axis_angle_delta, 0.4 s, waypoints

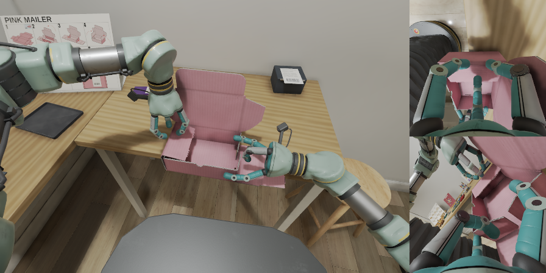R 453 -22 891, 13 99 -3, 16 -5 -99, 95, tips 0 27 98, 64 30 147, -59 33 150. L 505 173 895, 0 -2 -100, 90 44 -1, 34, tips 0 25 146, 22 -12 147, -21 -12 147. Base. Head 8 48. Camera 102 11 1339, 66 9 -75, 14 -99 0

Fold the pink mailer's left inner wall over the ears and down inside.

right position: 0.0 -0.1 -0.5; rotation: 0.03 1.00 -0.01 1.7; gripper: 9.9; thumb: 0.0 0.0 0.0; index: 0.0 1.6 -0.2; middle: 0.2 0.0 0.0
left position: 0.0 -0.9 0.0; rotation: 0.59 0.81 -0.05 0.1; gripper: 2.2; thumb: 0.0 -0.6 0.1; index: -0.4 0.3 0.0; middle: 0.5 0.3 0.0
base: 0.0 0.0 0.0
head: 0.8 -0.2
